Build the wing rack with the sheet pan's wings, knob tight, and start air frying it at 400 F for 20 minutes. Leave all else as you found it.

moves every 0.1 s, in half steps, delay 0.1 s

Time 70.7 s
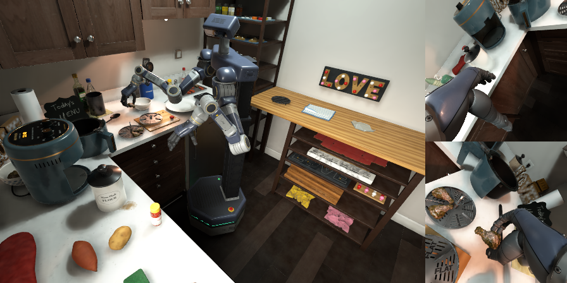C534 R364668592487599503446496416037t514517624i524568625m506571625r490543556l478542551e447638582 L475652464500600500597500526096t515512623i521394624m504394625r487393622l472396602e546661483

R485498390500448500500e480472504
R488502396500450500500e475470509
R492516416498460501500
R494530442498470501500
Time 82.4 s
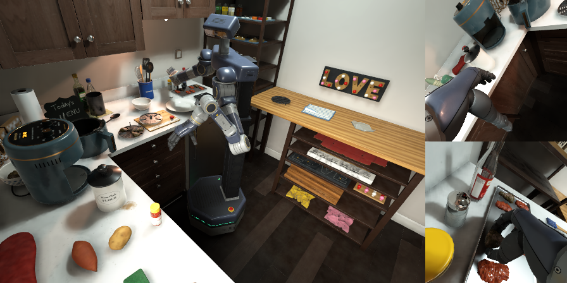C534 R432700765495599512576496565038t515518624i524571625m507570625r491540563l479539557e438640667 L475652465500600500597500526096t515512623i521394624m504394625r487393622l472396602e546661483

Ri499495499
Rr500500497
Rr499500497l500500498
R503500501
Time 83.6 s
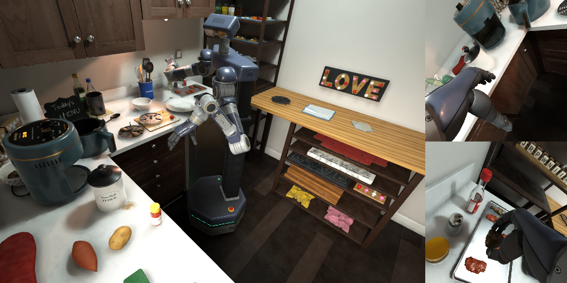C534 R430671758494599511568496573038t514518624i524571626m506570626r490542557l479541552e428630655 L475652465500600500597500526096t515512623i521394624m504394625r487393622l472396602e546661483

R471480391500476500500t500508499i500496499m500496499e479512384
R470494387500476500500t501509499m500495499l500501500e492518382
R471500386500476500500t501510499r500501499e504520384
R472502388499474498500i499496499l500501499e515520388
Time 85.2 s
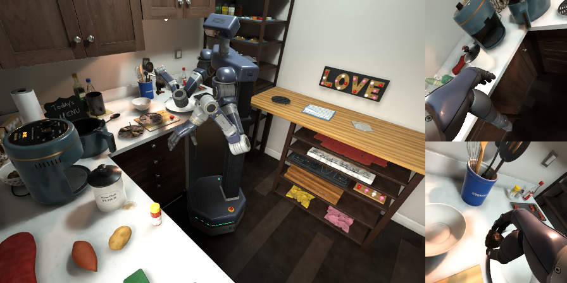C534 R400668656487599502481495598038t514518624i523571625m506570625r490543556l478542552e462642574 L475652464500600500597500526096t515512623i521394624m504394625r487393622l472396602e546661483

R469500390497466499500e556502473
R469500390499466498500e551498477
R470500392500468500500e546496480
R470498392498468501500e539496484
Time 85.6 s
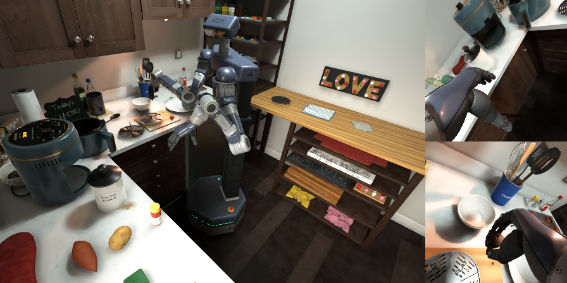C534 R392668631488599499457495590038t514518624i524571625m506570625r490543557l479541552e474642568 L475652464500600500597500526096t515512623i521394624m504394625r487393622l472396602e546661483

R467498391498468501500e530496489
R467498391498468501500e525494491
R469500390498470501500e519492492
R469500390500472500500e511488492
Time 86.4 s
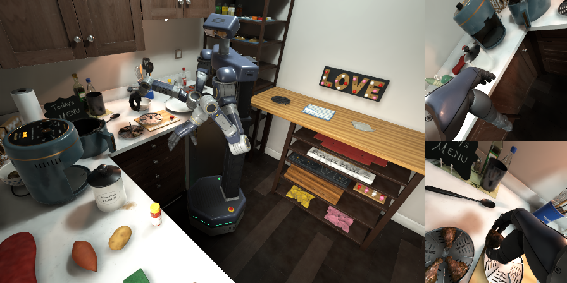C534 R377668580489599493422496562038t514518624i524571625m506570625r490543557l479541552e480638565 L475652464500600500597500526096t515512623i521394624m504394625r487393622l472396602e546661483

R470498392498478501500t500510499i499495500r499500499l500501499e478480496
R471500393498480501500i500495499e471478497
R473516406500482500500e468486503
R478530424498486501500e470496507
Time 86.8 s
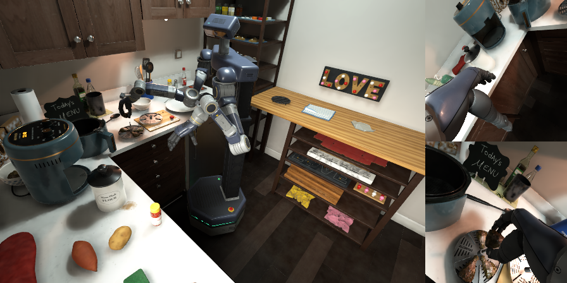C534 R370670556491599492413496549037t514518624i524571625m506570625r489543556l478542551e474634564 L475652464500600500597500526096t515512623i521394624m504394625r487393622l472396602e546661483

R488538456498490501500e481506508
R497534486498494501500
R500520500t501508499i499496499r500501499
R502506504t501506499i499497499m500497499r500501500
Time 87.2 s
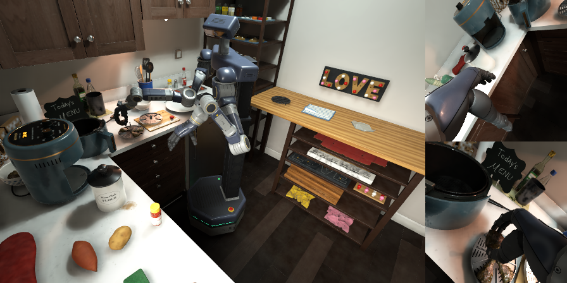C534 R368677550491599491411496545037t514518624i524571625m506570625r489543556l478542551e472636566 L475652464500600500597500526096t515512623i521394624m504394625r487393622l472396602e546661483

Rr500500501l500499501
hold
R502502504i500497500
R502514504500498500500
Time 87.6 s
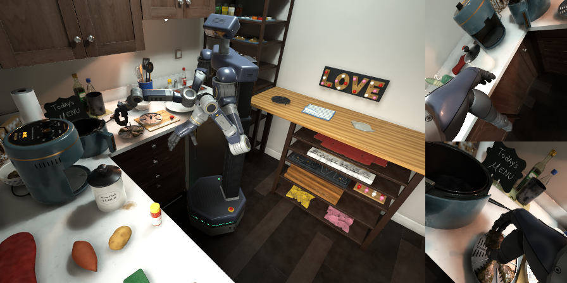C534 R368677550491599491411496545038t514518624i523571625m506570625r490543557l478541552e472636566 L475652464500600500597500526096t515512623i521394624m504394625r487393622l472396602e546661483

R504530503
R504554503
R502570504
R500568504
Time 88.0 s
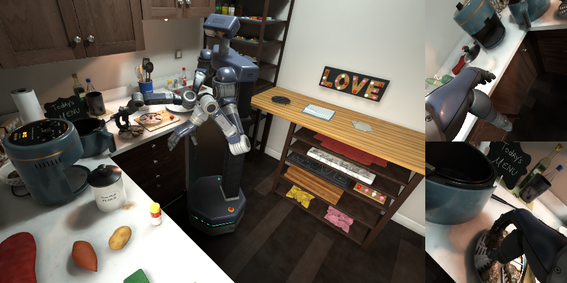C534 R368689550491599491410496544038t514518624i523571625m506570625r490543557l478541552e472641569 L475652464500600500597500526096t515512623i521394624m504394625r487393622l472396602e546661483

R502556504e495518512
R504540503e495510507
R504526503
R502510504
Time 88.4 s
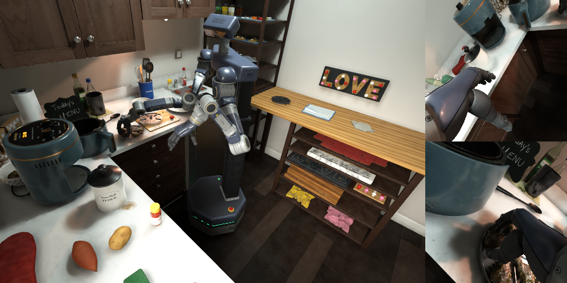C534 R368698550491599491410496544038t514518624i523571625m506570625r490543557l478541552e471645571 L475652464500600500597500526096t515512623i521394624m504394625r487393622l472396602e546661483

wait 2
Rt500503500i500498500m500499500
Rt499500500i500499500m500499500
Rt500498500i500502500m500502500
Rt500498500i500503500m500503500
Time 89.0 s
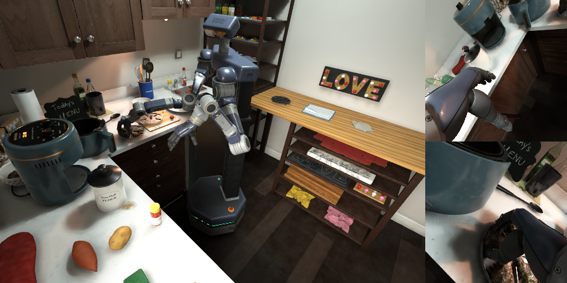C534 R368699550491599491410496544039t514516625i524571626m506570626r490543557l478541552e471645571 L475652464500600500597500526096t515512623i521394624m504394625r487393622l472396602e546661483

Rt500498500i500503500m500503500
R501500502t500498500i500503500m500503500
hold
Ri500503500m500503500
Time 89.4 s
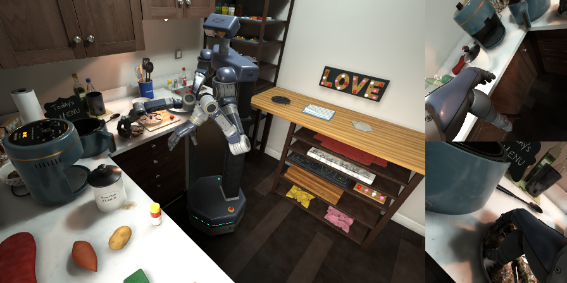C534 R368699550491599491410496544042t514515624i523573625m506572625r490543557l478541552e471645571 L475652464500600500597500526096t515512623i521394624m504394625r487393622l472396602e546661483

hold
Rt500497499i501504500
R500490504t500497500m500503501
R500470504
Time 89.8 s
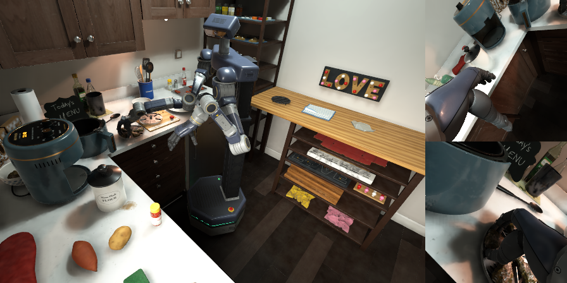C534 R368699550491599491410496544043t515515624i523574625m506573625r490543557l478541552e471645571 L475652464500600500597500526096t515512623i521394624m504394625r487393622l472396602e546661483

R501442502
R503414501t500503500m500502500r500499502l500500502
R507396510500502500500t500504500r500498504e509456475
R511390526500506500500i500499500r500500504l501498505e511454474
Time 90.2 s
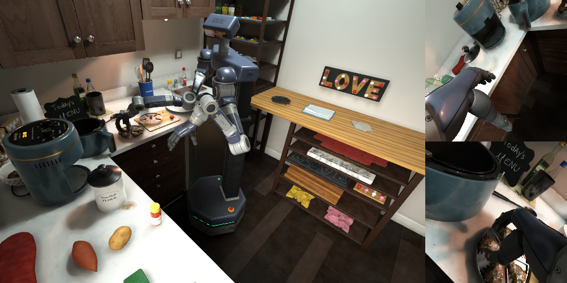C534 R368684550491599491410496544048t515514624i524577625m506576626r490542558l478541553e473638567 L475652464500600500597500526096t515512623i521394624m504394625r487393622l472396602e546661483

R521412552500516500500t500502500r500500504e517472482
R534450586498532501500r500501503l501500503e528498492
R544482608498542501500t500501500r500500502l500500502e531516499
R545496614498544501500r500500502e529522503
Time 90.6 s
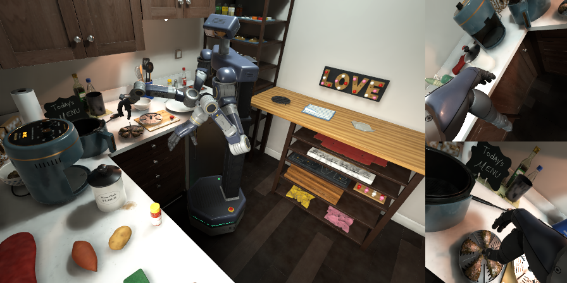C534 R374668564488599492420496559045t515516624i524576625m506577626r490542563l478540557e479636564 L475652464500600500597500526096t515512623i521394624m504394625r487393622l472396602e546661483

R545500614499542503500e523524506
R545500614499544503500l501500501e517522507
R545502614499544503500r500499501l501500501e510516506
R545502614501546502500
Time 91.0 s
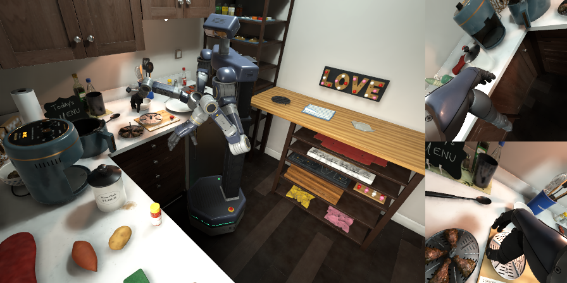C534 R384668589484599494443495582045t515517624i524576625m506577626r490542565l478539559e483641565 L475652464500600500597500526096t515512623i521394624m504394625r487393622l472396602e546661483

R545502614500546500500
R543500615501546502500r500499501
R543500615501548502500e481508508
R545500614499548503500e474502507
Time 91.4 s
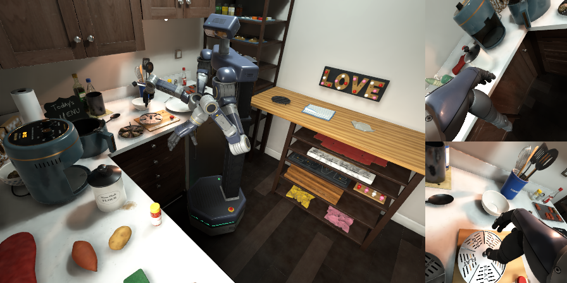C534 R394668614482598501476495597045t515517624i524576625m506577626r490540566l479539559e481644567 L475652464500600500597500526096t515512623i521394624m504394625r487393622l472396602e546661483

R544500613499548503500e467504511
R544500613501548502500e458506515
R542500613504548503500e452504516
R542500613504546503500e445500520
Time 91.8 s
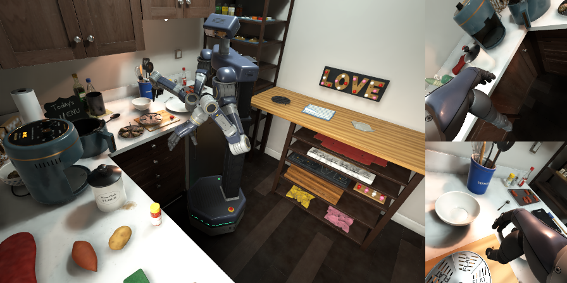C534 R404668639481598507513495599045t515517624i524576625m506577626r490540566l479539559e473645570 L475652464500600500597500526096t515512623i521394624m504394625r487393622l472396602e546661483

R544498613501546502500
R544500613501544502500
R544500613502542504500
R544500613504540503500e428494547
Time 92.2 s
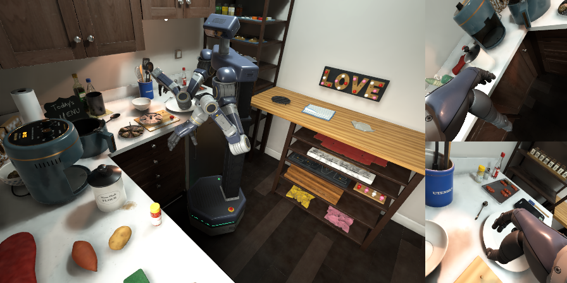C534 R413668664483597515546494589045t515517624i524576625m506577626r490540566l479539559e458645578 L475652464500600500597500526096t515512623i521394624m504394625r487393622l472396602e546661483

R544500613503538501500
R544500613501534502500
R544500613501528502500
R544500613503520501500e440492575
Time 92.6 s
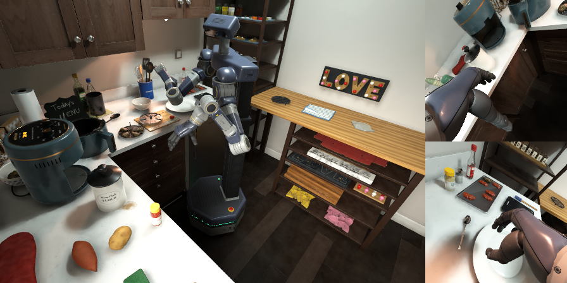C534 R423668689487597520569494572045t515517624i524576625m506577626r490540566l479539559e441643593 L475652464500600500597500526096t515512623i521394624m504394625r487393622l472396602e546661483

R546500612503512501500e446488581
R547500613501508502500e451490587
R547500613501506502500e458490595
R544500613e467490597
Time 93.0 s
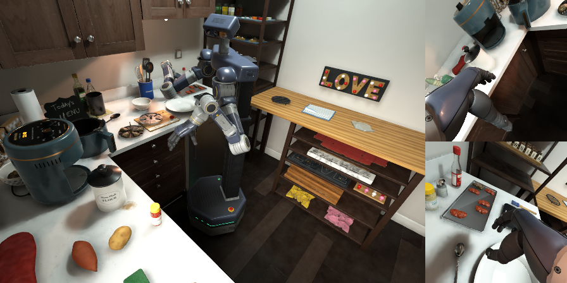C534 R434668714489597522576495565045t515517624i524576625m506577626r490540566l479539559e430640613 L475652464500600500597500526096t515512623i521394624m504394625r487393622l472396602e546661483

R544500613e476490599
R546498612502498499500e482486602
R546498612e490484605
R544500613e500482606
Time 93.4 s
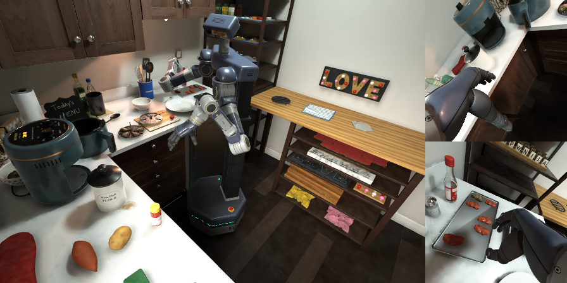C534 R444668739489597522576494565045t515517624i524576625m506577626r490540566l479539559e426637636 L475652465500600500597500526096t515512623i521394624m504394625r487393622l472396602e546661483

R544500613e510480608
R543498611e519480608
R543498611e529480607
R544498613e540480605
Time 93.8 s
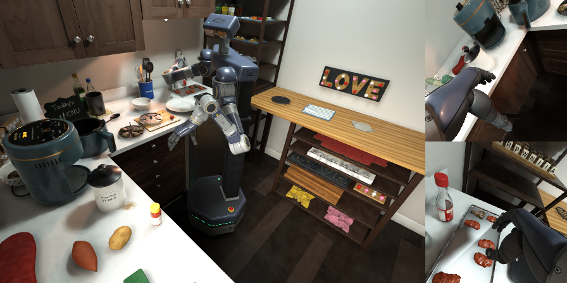C534 R454668764489597522576494565045t515517624i524576625m506577626r490540566l479539559e431632661 L475652465500600500597500526096t515512623i521394624m504394625r487393622l472396602e546661483

R543500611e551478604
R543504611e563478602
R536522594
R527552567
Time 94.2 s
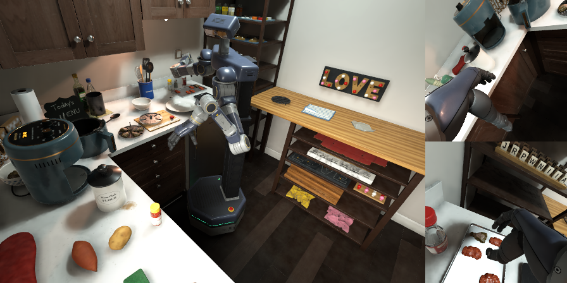C534 R465669788489597522576494565045t515517624i524576625m506577626r490540566l479539559e445628683 L475652465500600500597500526096t515512623i521394624m504394625r487393622l472396602e546661482

R513566536
R500556513
R496534500
hold
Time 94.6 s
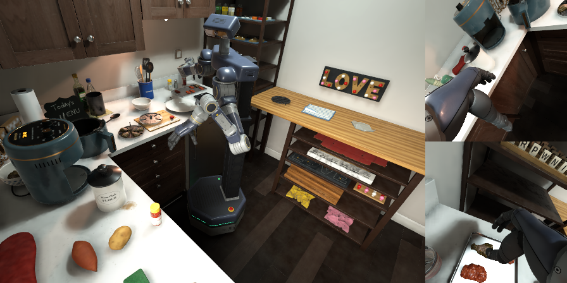C534 R467682795489597522576494565045t515517624i524576625m506577626r490540566l479539559e452632687 L475652465500600500597500526096t515512623i521394624m504394625r487393622l472396602e546661482

hold
hold
R502500499
hold
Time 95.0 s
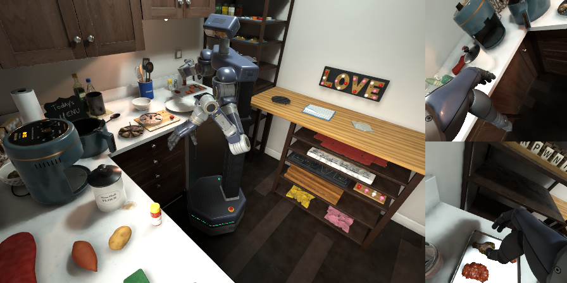C534 R467683795489597522576494565045t515517624i524576625m506577626r490540566l479539559e452632687 L475652465500600500597500526096t515512623i521394624m504394625r487393622l472396602e545661482

hold
R503500496
hold
hold
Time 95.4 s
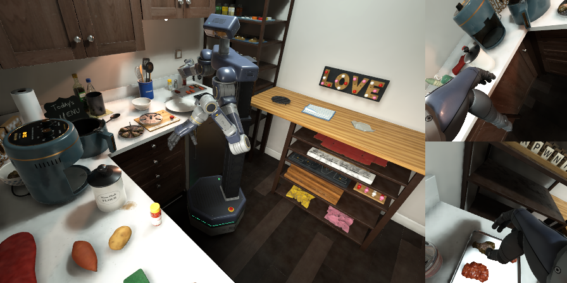C534 R467683795489597522576494565045t515517624i524576625m506577626r490540566l479539559e451633687 L475652465500600500597500526096t515512623i521394624m504394625r487393622l472396602e545661482

hold
R502510495500502500500t500499500i500502500m500501500
R504524491500504500500
R505540488500506500500
R505552488500506500500t500499500
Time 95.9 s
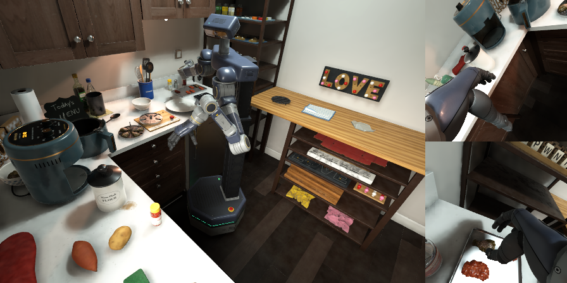C534 R467687794490597522577494563046t515516624i524578625m506578626r490540566l479539559e452636686 L475652465500600500597500526096t515512623i521394624m504394625r487393622l472396602e546661482

R505554493e511518499
R505544497
R504530498
R504520498
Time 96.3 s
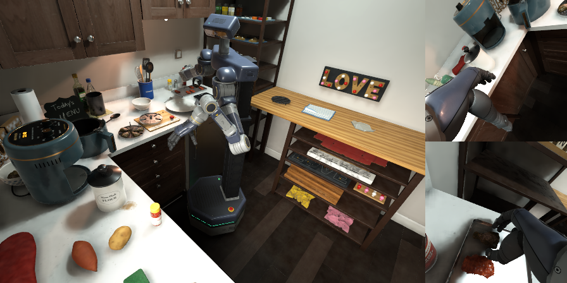C534 R468698792490597523578494562047t515516624i524578625m506578626r490540566l479539559e454639686 L475652465500600500597500526096t515512623i521394624m504394625r487393622l472396602e546661482

R502510499
hold
hold
hold
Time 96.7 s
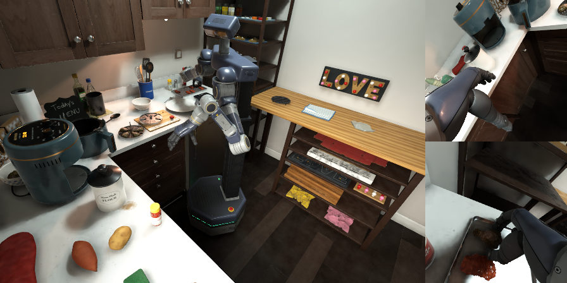C534 R468699792490597523578494562047t515516624i524578625m506578626r490540566l479539559e455640686 L475652465500600500597500526096t515512623i521394624m504394625r487393622l472396602e546661482

Rt500505500i500495500m500494499
hold
Rm500495500
Rt500499500i500496500m500501500
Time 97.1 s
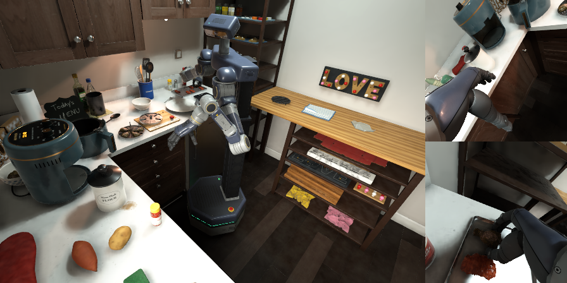C534 R468699792490597522578494562041t515518624i524573625m506574625r490540566l479539559e455640686 L475652465500600500597500526096t515512623i521394624m504394625r487393622l472396602e546661482

Rt500499500i500496500m500501500
Ri500496500
Ri500496500
Rt500502500i499500500m500499500
Rt500507499i499499499m500497499r500500499l500500499
Rt501511498i499497499m500495498r500500497l500500497
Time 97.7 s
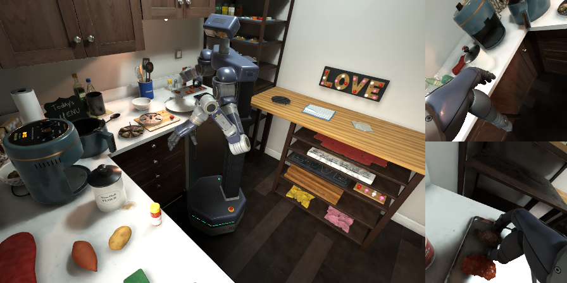C534 R468699792490597523578494562041t515517624i524570625m506575625r490540566l479539559e455640686 L475652465500600500597500526096t515512623i521394624m504394625r487393622l472396602e546661482

Rm500496499l501500497
Ri500495499m500496499r500500497
Rt500508499r500500497l501501498
Rm500495499l500500498
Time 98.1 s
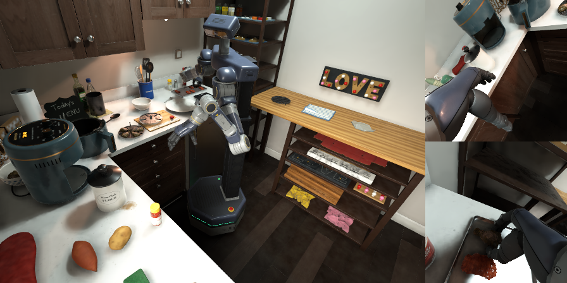C534 R468700792490597523578494562037t515520624i524570625m507574625r490540562l479540556e455640686 L475652465500600500597500526096t515512623i521394624m504394625r487393622l472396602e546661482

Rr500500497l500500498
Rr500500497l500500498
R502490499
R502470499r500501497l500501498
R502442499t500505500i500498500m500498500
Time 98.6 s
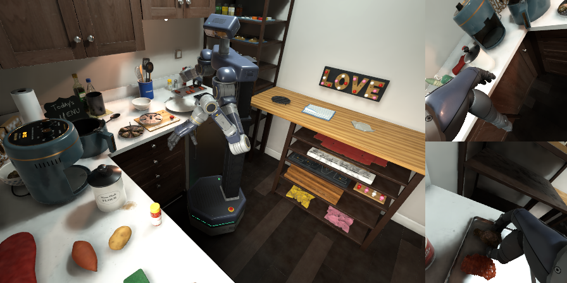C534 R468697792490597523578494562037t515519624i524569625m507574625r490540559l479540553e454639686 L475652465500600500597500526096t515512623i521394624m504394625r487393622l472396602e546661482

R504414498l500501499
R499396494r500502500e466456491
R491390482500496500500t500507499i499496500m500496499e458452484
R471408459500486500500e443466458
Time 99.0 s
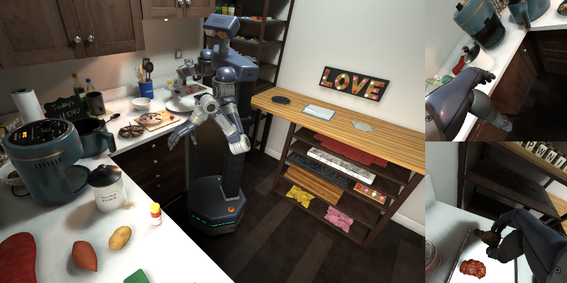C534 R467676791490597523577494563038t515519625i524569625m507574625r490542558l478541552e446630683 L475652465500600500597500526096t515512623i521394624m504394625r487393622l472396602e546661483

R452444430500472500500e433486429
R437476411500462500500e433498411
R433492404500460500500t501508499i500496499m499495499e442504404
R434498406500462500500t501509499i500495499r500500499e455506406
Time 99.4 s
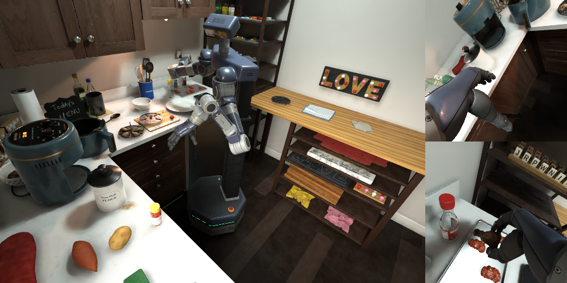C534 R452668773484597520559494581037t515519624i524569626m507574625r490542558l478541552e431629665 L475652465500600500597500526096t515512623i521394624m504394625r487393622l472396602e546661483

R435500408500462500500t501510499l500501499e465504408
R434500406497460499500m500495499r499501498
R432498407497460499500t500510498
R432498407500460500500
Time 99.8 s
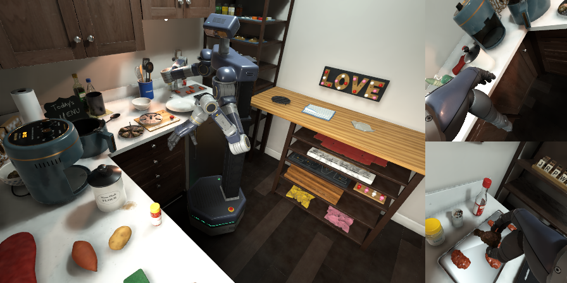C534 R437668752479597514532494594036t515520625i524568626m506574625r490543556l478542551e425631644 L475652465500600500597500526096t515512623i521394624m504394625r487393622l472396602e546661483

R432500407500458500500e493508415
R432500407498458501500e498504420
R432498407498460501500e506508422
R434498406498458501500e512512424
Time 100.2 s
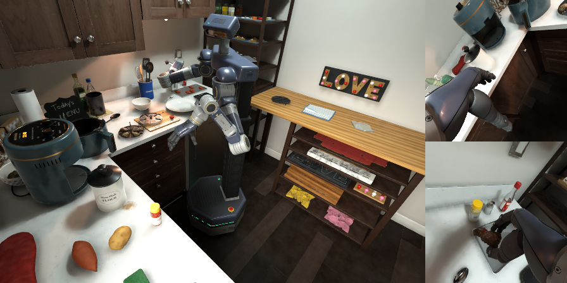C534 R420668730476597507501493600036t514520624i524568626m506574625r489543556l478542551e425633626 L475652465500600500597500526096t515512623i521394624m504394625r487393622l472396602e546661483

R436500405500456500500e515510431
R436500405500458500500e518508432
R437500402498458501500e521506437
R440500400497456499500e523506440
